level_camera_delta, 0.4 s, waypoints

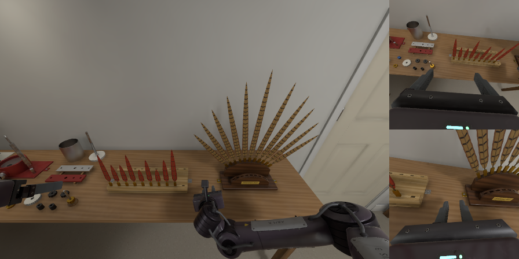R 66 565 406, 13 48 87, 97 -25 0, 26. L -417 324 243, 0 71 71, 100 0 0, 100. Base. Head 0 31. Camera 650, 0 52 85, 100 0 0

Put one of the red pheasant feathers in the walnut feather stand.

R447510445500500528500 L500500500 B500501500
